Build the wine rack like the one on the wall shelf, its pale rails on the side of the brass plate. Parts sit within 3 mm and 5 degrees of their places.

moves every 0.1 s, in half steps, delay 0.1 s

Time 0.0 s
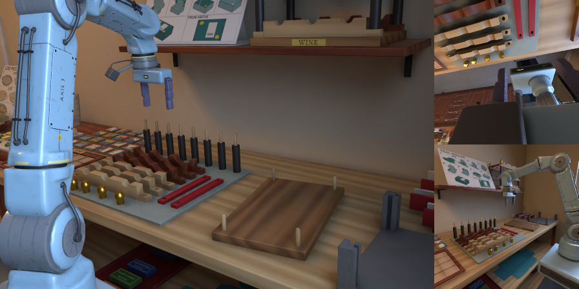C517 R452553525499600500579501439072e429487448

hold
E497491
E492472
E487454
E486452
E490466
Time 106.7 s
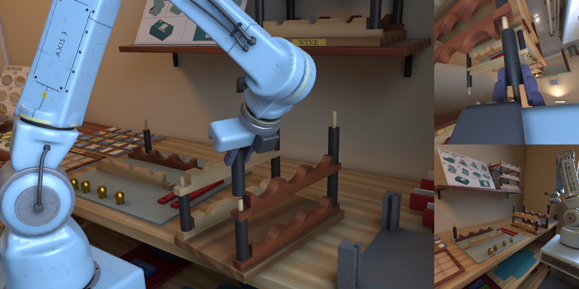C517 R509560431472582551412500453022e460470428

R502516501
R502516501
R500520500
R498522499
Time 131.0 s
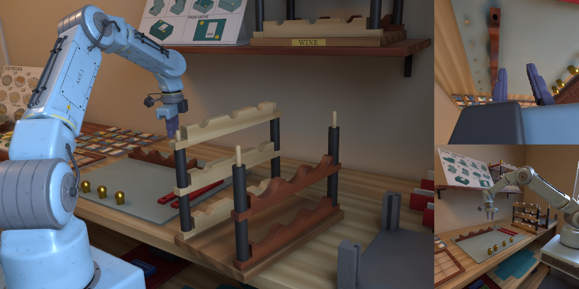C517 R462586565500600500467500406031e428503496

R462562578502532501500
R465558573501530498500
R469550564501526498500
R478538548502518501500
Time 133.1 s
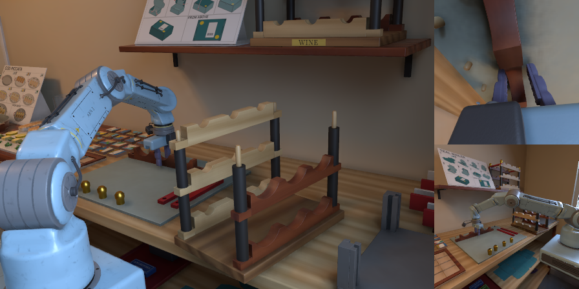C517 R451615587499600500439499420031e426539513

hold
hold
hold
hold
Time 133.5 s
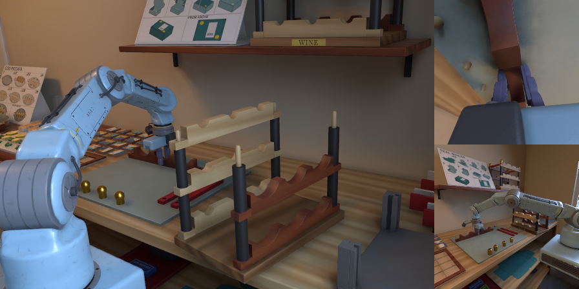C517 R451615586499600500439499420021e426538513

R500496500
R500478500
R501456498
R507444490500496500500
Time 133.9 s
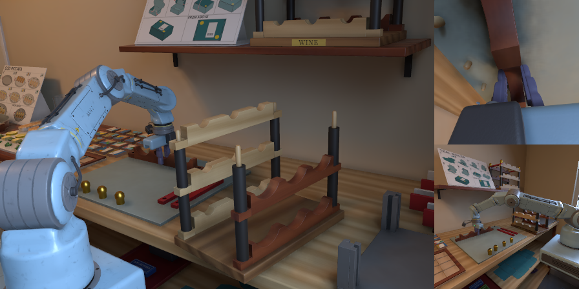C517 R451613586499600500439499420021e426537513

R513442478500492500500
R524438458500484500500
R534432441498478499500
R541432431498476499500
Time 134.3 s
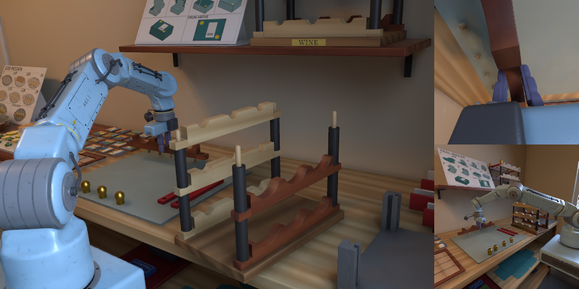C517 R454601581500600500445500416021e426525509

R542434430500476500500
R543432425499476502500
R546432425497476500500
R545434426498476499500
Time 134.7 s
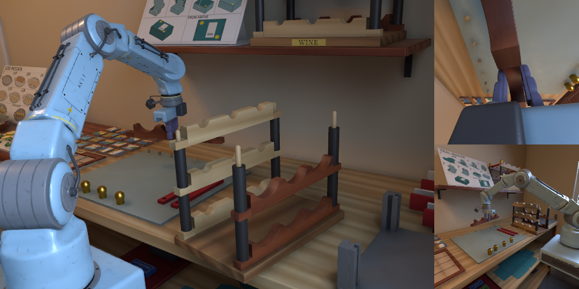C517 R463586566500600500462500408021e428505498

R546436425500476500500
R544436424499476502500e516442443
R546438425497476500500
R544438424498474499500
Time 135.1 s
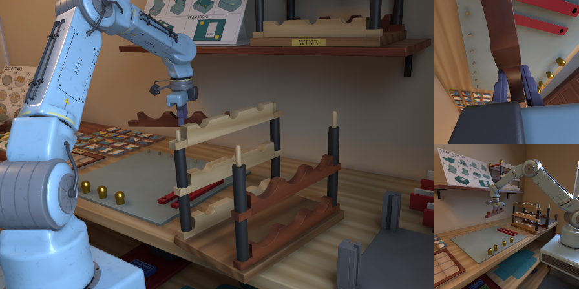C517 R473572549499600500479500402021e433491485

R547438420500474500500
R547442420500476500500
R548444421498476499500
R548446421498476499500
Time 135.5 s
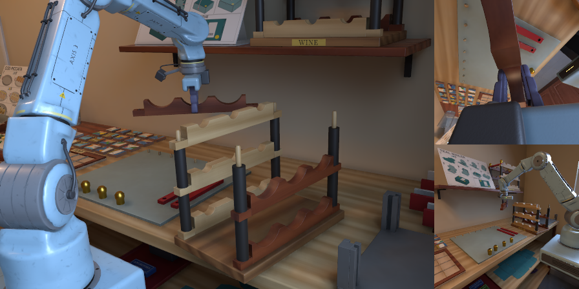C517 R483558532500600500499500400021e437480471

R548450419499476502500
R549454417499476502500
R551454414500476500500
R551460414500476500500
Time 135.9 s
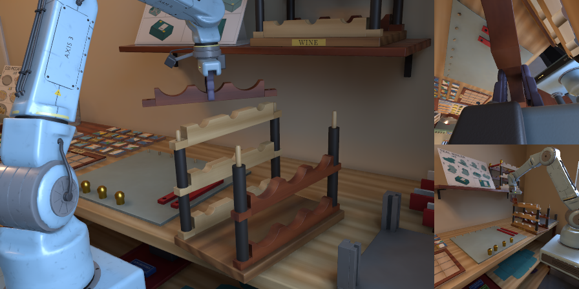C517 R494547514499600500518500402021e440473458

R551470414498476499500
R555476412498476499500
R555484409500476500500
R556496410500476500500
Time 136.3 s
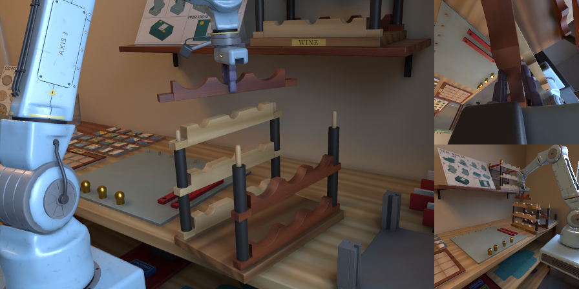C517 R506540495500600500536500407021e443470447

R558506411500476500500
R556514414500476500500
R556522414497476500500
R557530416498476499500
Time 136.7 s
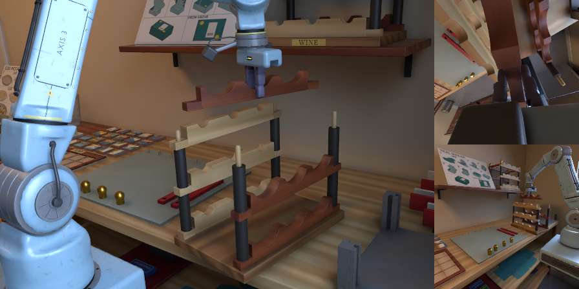C517 R519541475499600500553501415021e448469441

R556532424500476500500
R544526438500482500500
R530518458500488500500
R514508480
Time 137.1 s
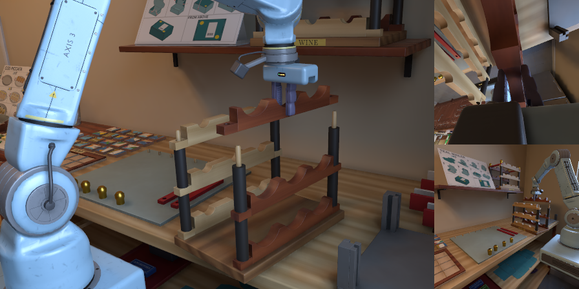C517 R531547459499600500567501425021e456471439

R503502495498498499500
hold
hold
R500504503501500498500
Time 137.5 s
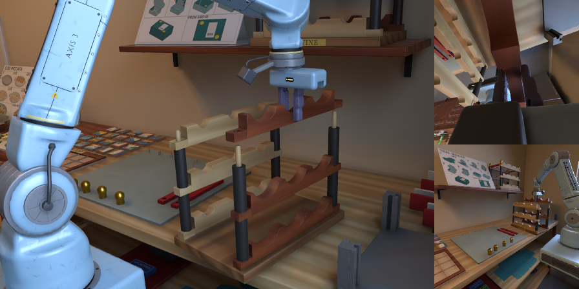C517 R532549456499600499569500427021e457471439

R502510504
R500514503503500500500
R499516502
R500520500
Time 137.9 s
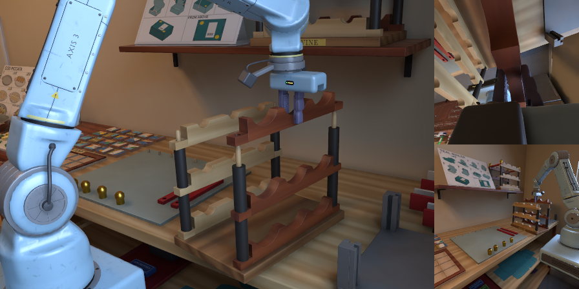C517 R533551457500600500569500427021e458472439

R502524501
R500528500
R498528499
R500526500
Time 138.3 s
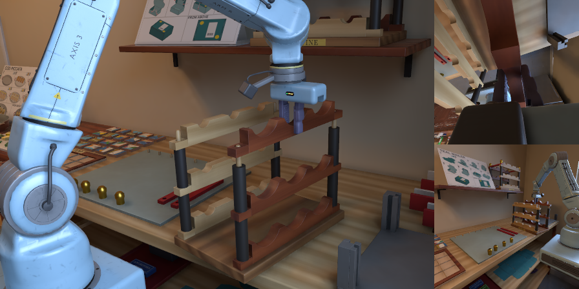C517 R533556457500600501569501427021e459473440

R500522500
R500512500
hold
R500500500
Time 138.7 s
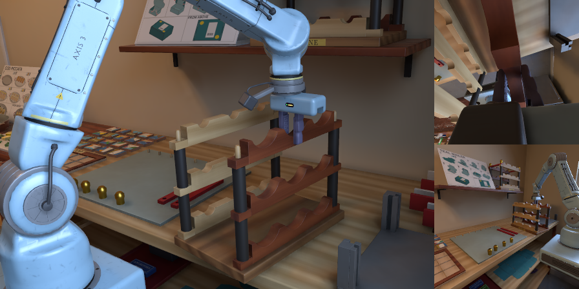C517 R532561457500600501569500427021e461473441

hold
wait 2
R500502500500500500510
hold
hold
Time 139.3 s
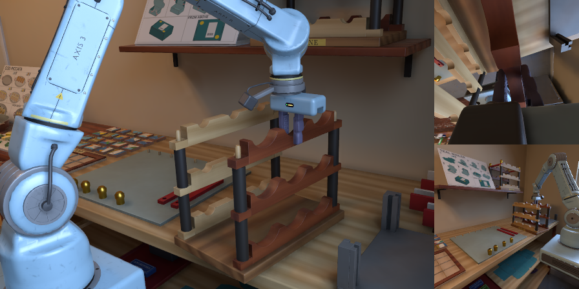C517 R532561457500600501569500427021e461473441

hold
R500496500
R499476502
R495452507500498500500
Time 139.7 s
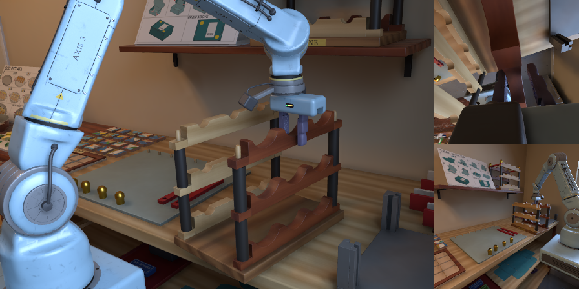C517 R532561457500600501569500427031e461473441

R488428514
R483412524500498500500
R466418542500496500500
R450436557500496500500
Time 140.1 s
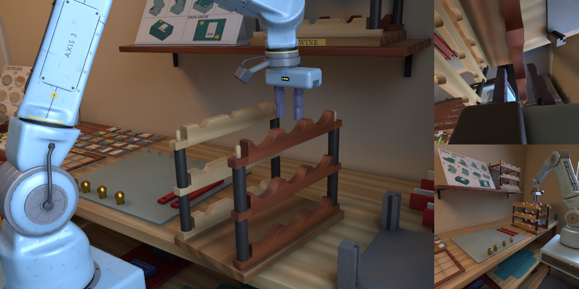C517 R530546460500600501570500428031e455470438

R436462570500496500500
R427480578500496500500
R425500579500496500500
R423516578500496500500
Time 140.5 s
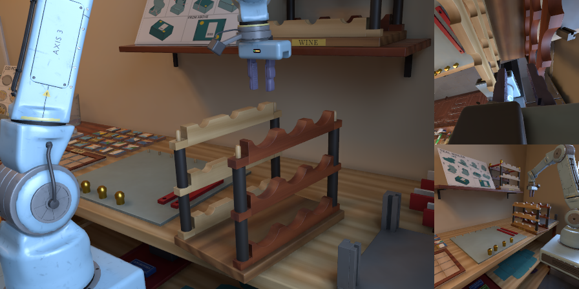C517 R517536475501600501572500430031e446467437

R426530573
R428540571502496501500
R431550566e483504527
R432560565500496500500
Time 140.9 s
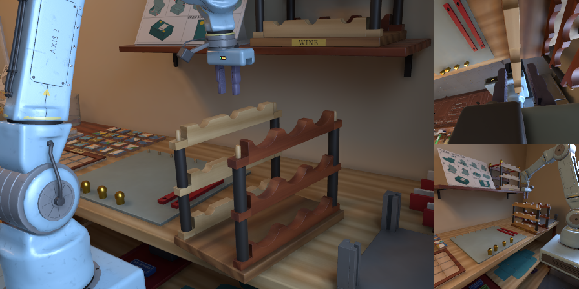C517 R500542491501600501574500432031e440467440

R437570561500496500500
R445576554500496500500
R448582549500496500500
R452590544502496501500
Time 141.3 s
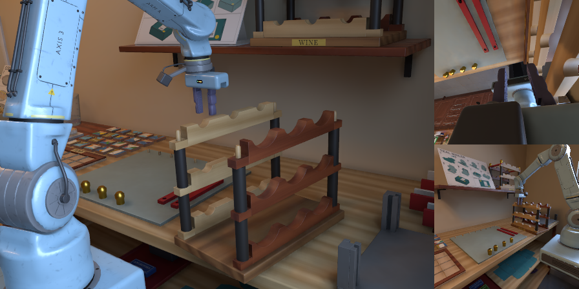C517 R486557504500600500575500434031e438469448

R459594537502496501500
R466598530500496500500
R472600526500496500500
R477604523500496500500
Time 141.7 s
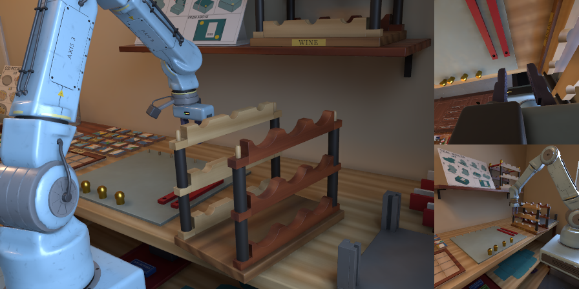C517 R477577512500600500577500437031e440475460

R484604516
R487600511500498500500
R493578507502498501500
R498556503502498501500
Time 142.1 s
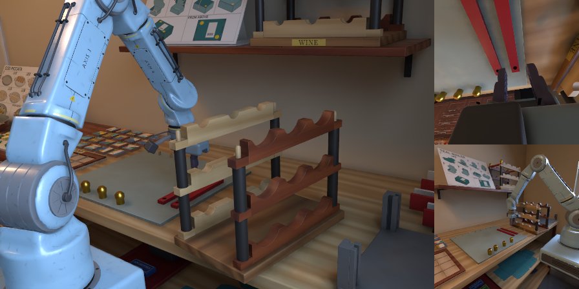C517 R473600516500600500579500438031e444485474

R500528500501498498500
hold
R500498500500500500500
hold
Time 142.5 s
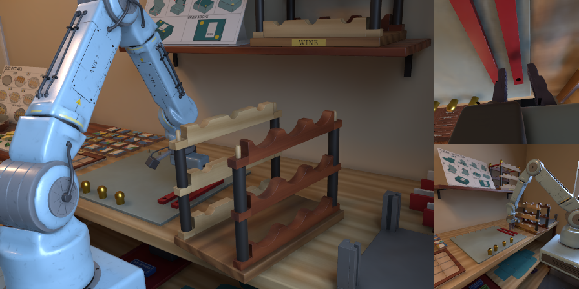C517 R472608516500600501580500439031e447489479

hold
R501516498
R502532497
R502536497
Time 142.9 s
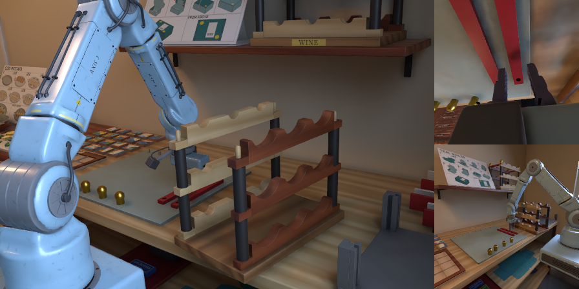C517 R472609516500600501580500439031e447489479

R502528497
R503516500
hold
R500500500
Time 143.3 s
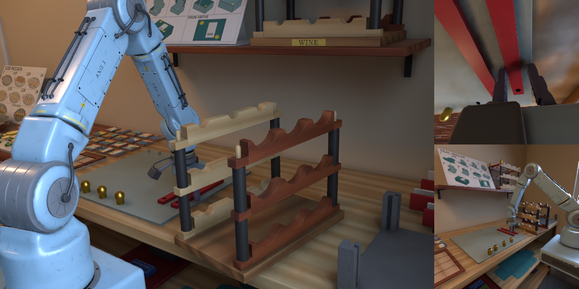C517 R473615516500600501579500439031e450493482

R498498499500500500469
hold
R500500500
hold
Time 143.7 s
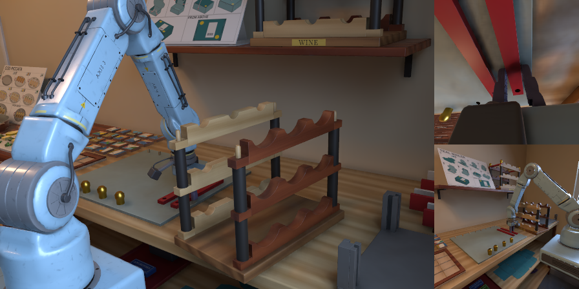C517 R473615516500600501579500439021e450493482

hold
hold
R500498500
R503480500500494500500
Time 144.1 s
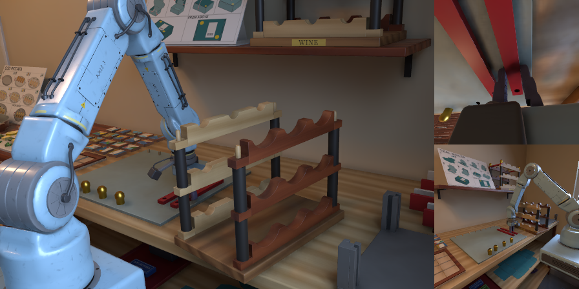C517 R473615516500600501579500439020e450493482

R507458497498488499500
R513430492498480499500
R519412491500474500500
R523402492500470500500
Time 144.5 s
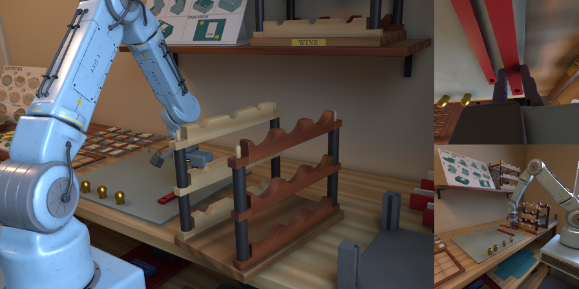C517 R475604515500600500586500449020e448488477

R525402493500470500500
R526404491500470500500
R529404491500468500500
R530404492500470500500
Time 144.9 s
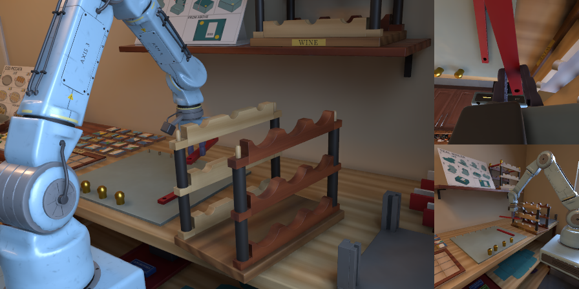C517 R481582513500600501596500471020e447478463

R535406493497470500500
R539406491497470500500
R544408490500470500500
R551414487500470500500
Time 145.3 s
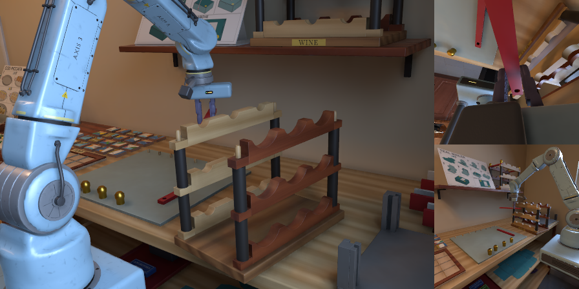C517 R489561511500600500600500494020e446473453

R559420486500468500500
R570432484500468500500
R581448479500470500500
R589468475500470500500
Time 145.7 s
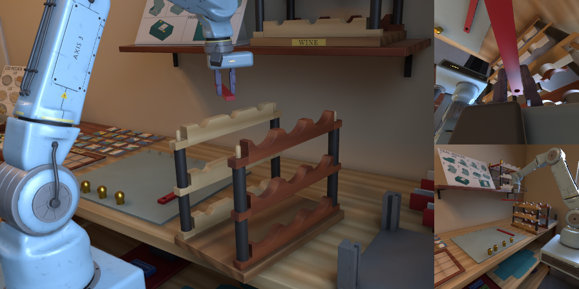C517 R503544508500600500598500518020e450472448

R592486470500468500500
R593500465500470500500
R597512463500470500500
R594520461498468499500
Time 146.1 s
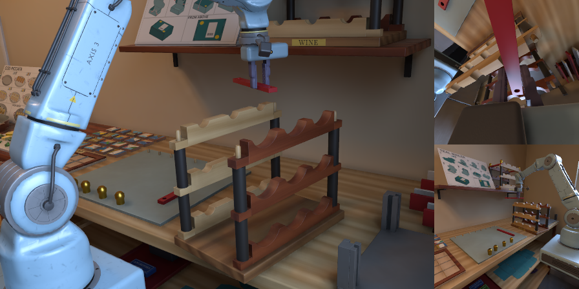C517 R524541501500600500591500540020e461476448

R589524460498468499500
R586524458500470500500
R583524458500472500500
R562520468500478500500
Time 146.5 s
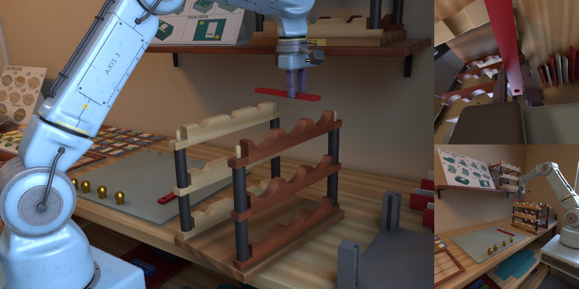C517 R544547492500600500579500561020e474483448

R542514478500484500500
R522506489
hold
hold
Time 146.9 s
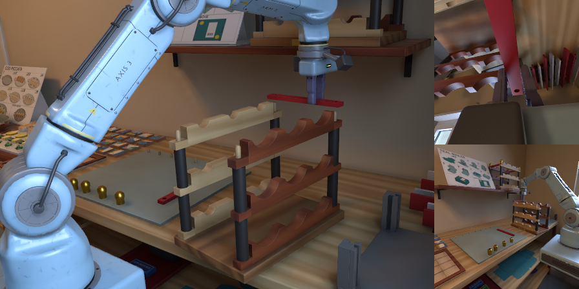C517 R552549488500600500573500568020e482488446

hold
hold
R500508500503498500500
R500514500504496498500
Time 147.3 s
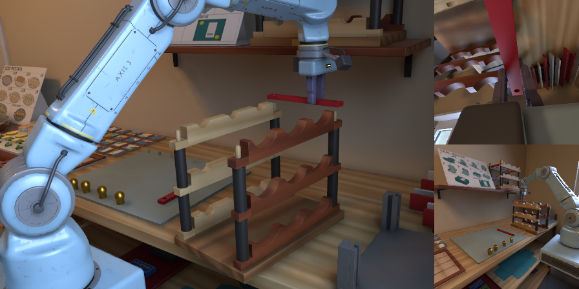C517 R552549488500600500573500568020e482488446

R500518500503498500500e498498503
R499518502
R499520502
R500522500
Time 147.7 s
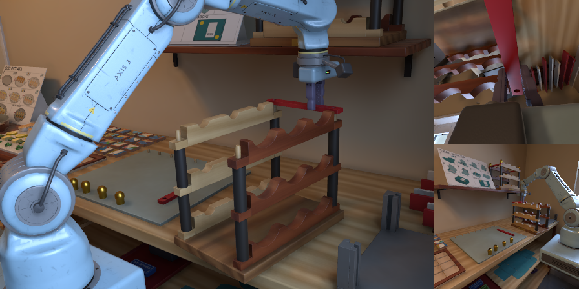C517 R552553488500600502572499569020e482488447

R500520500
R500518500
R500510500
R500504500
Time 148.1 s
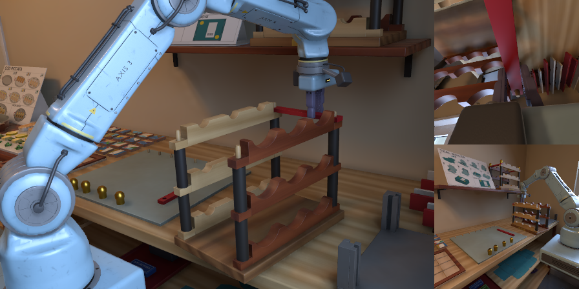C517 R552557488500600502572499569020e482489447

hold
hold
R500502500500500500512
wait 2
R500500500
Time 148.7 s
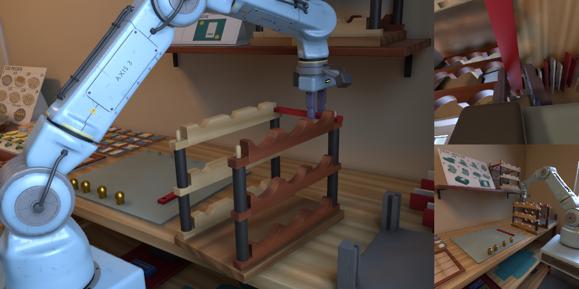C517 R552558488500600502572498569033e482489447

R496492502500502500500
R486476502500506500500
R466460513500514500500
R442454527500524500500
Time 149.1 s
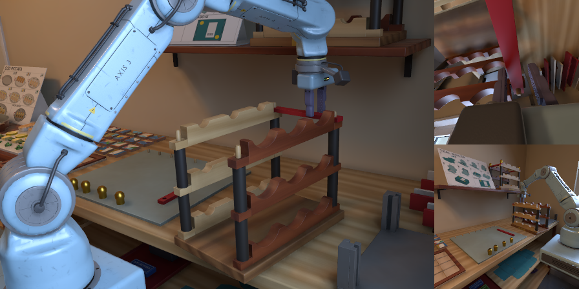C517 R550555488500600502574498568033e481487447

R422456541500530500500
R412464545499532502500
R405476548499534502500
R404492550500534500500
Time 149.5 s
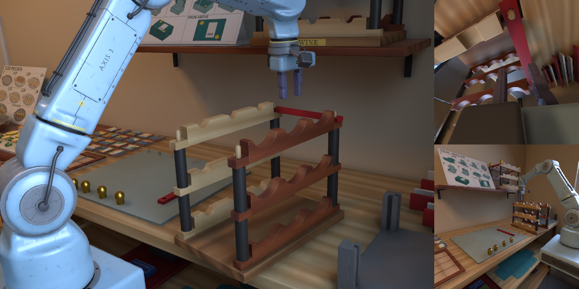C517 R534546496500600502586499551033e469480448

R402506548500534500500
R403522544499536502500
R407538542499536502500
R412550538502534501500
